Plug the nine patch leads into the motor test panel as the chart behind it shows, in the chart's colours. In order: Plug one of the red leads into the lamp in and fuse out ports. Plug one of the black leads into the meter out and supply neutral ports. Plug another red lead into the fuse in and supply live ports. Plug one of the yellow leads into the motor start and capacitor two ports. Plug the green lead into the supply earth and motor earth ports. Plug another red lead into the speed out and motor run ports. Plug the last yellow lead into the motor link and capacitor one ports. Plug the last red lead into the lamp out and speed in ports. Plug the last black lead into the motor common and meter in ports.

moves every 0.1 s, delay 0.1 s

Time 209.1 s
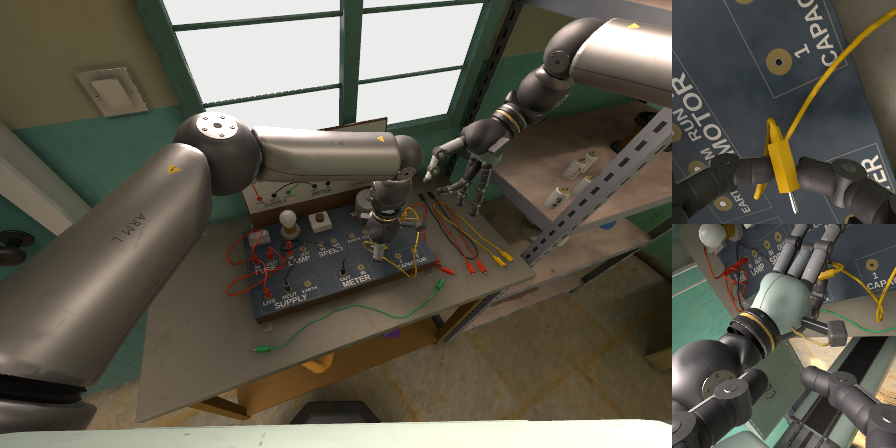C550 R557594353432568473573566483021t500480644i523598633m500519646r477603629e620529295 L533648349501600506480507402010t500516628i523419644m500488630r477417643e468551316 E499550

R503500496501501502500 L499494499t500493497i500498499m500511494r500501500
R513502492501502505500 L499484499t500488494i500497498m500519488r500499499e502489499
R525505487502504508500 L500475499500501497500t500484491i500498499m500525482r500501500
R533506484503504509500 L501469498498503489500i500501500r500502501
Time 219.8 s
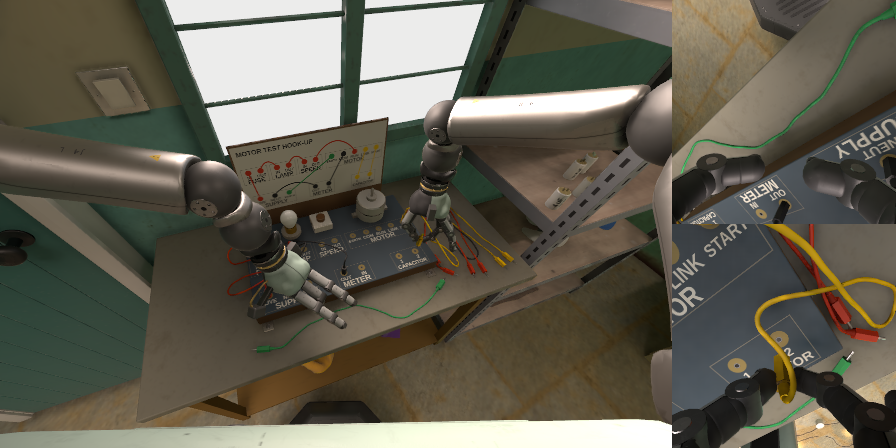C550 R560642353502598481598495481005t500487644i523581644m500510646r477578645e599537311 L488636307531594490418532548022t500521629i523398630m500481630r477397629e398538303 E499550

L474511483506517506500
L474512483506518506500
R499499499 L475513483505517506500
L476514484504517506500
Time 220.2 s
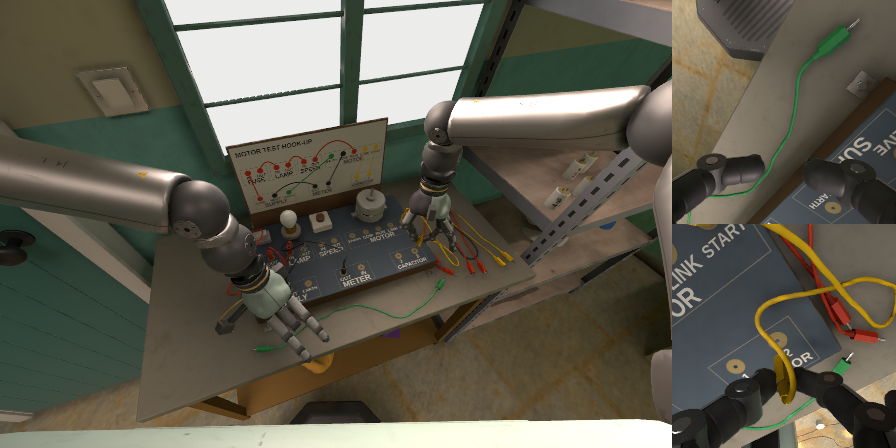C550 R560642353501598482598495481005t500487644i523581644m500510646r477578645e599537311 L477641300521598492432520570022t500521629i523398630m500481630r477397629e396537301 E499550

L478515484504518506500
L480515486504518506500
L483515488504517506500
L486515490503517507500e509515509
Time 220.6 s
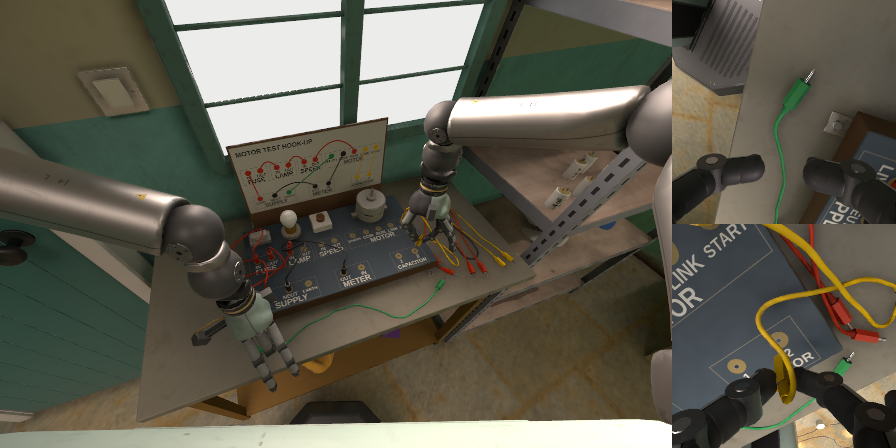C550 R560642353501598482598495481005t500487644i523581644m500510646r477578645e599537311 L466648293509599495454509588022t500521629i523398630m500481630r477397629e396540302 E499550

L489516491502516506500
L492518493501510504500
L494518495501504502500e500520502
Rt500526486i500499500m500461473 L497511497e496515499
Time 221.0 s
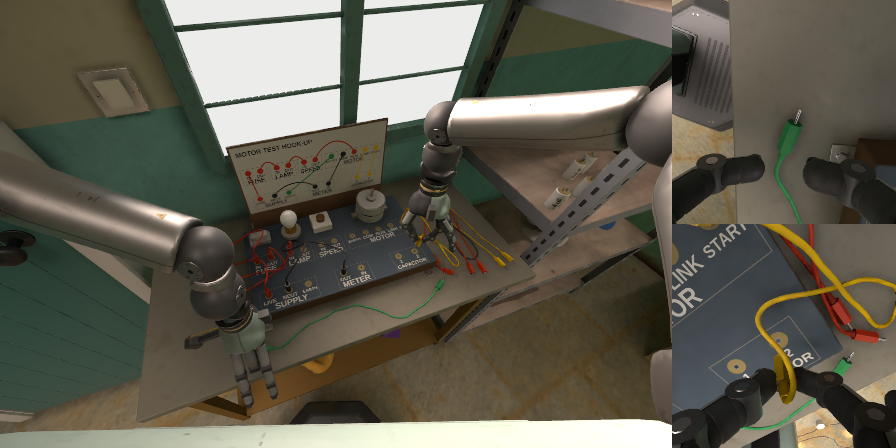C550 R560642353501598482598495481005t500487644i523581644m500510646r477578645e599537311 L462655290501600496470504595022t500521629i523398630m500481630r477397629e398546305 E499550

L499504498
hold
Ri500497501
hold
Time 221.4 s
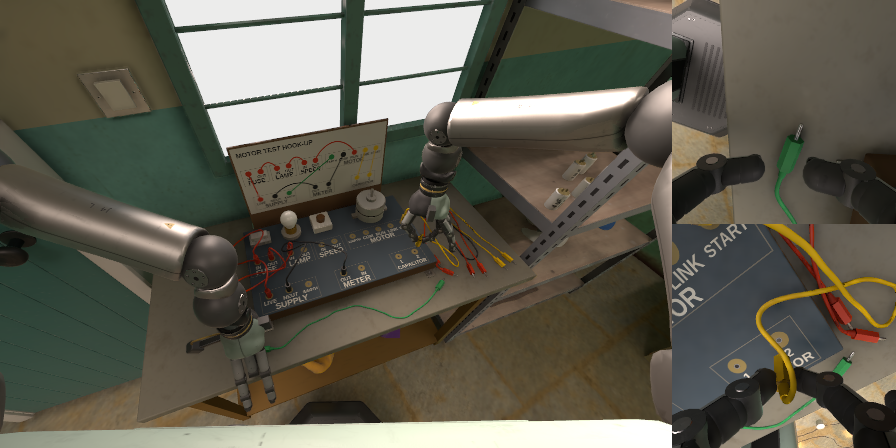C550 R560642353501598482598495481005t500487644i523580644m500510646r477578645e599538312 L461659290501600497471503596022t500521629i523398630m500481630r477397629e398550305 E499550

hold
R501499499 L501499500
hold
hold
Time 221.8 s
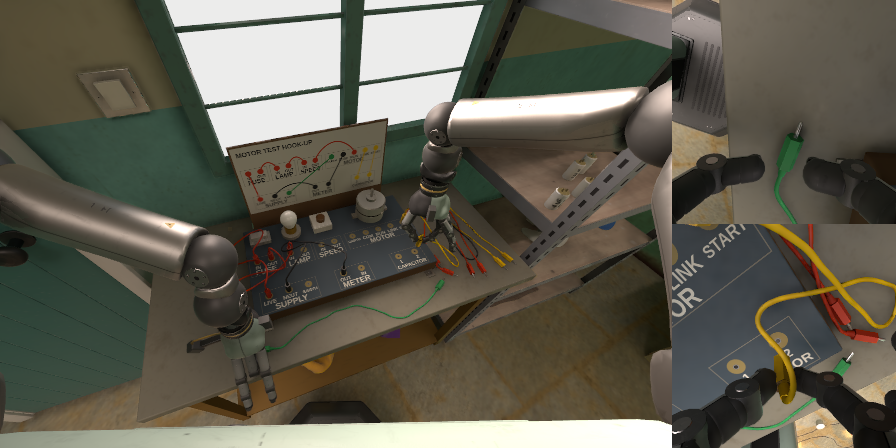C550 R560642353501598482598495481005t500487644i523578645m500510646r477578645e599538311 L461659290501600497471503596022t500521629i523398630m500481630r477397629e398550305 E499550

hold
R500502499 L497503497500506500500
R499505499499499500500e496503502 L493506495500513500500e490511494
R499506499e494503503 L491507495500515499500e486516491
R498505499499500501500e495505503 L491507495500514500500e488514493
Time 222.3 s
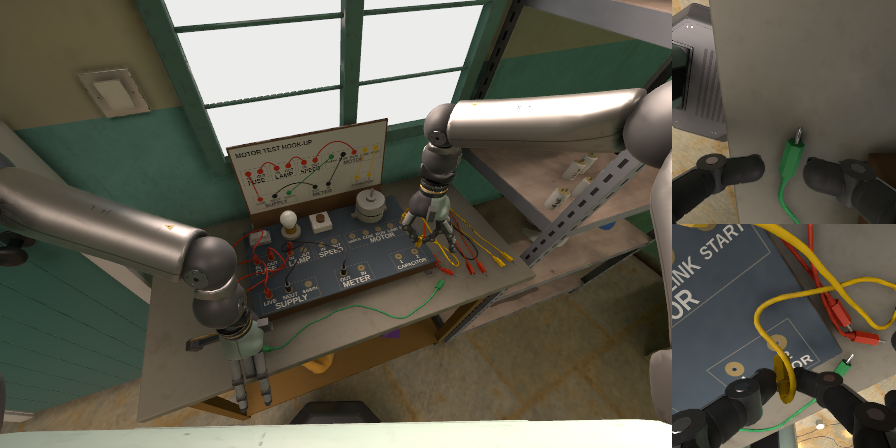C550 R560643353501598481598495481005t500487644i523578645m500510646r477578645e598538312 L460660289500600497480503598022t500521629i523398630m500481630r477397629e396552304 E499550

L495509496500509500500e494510497
L499510498e499507500
R501500499 L500509499
L501507498
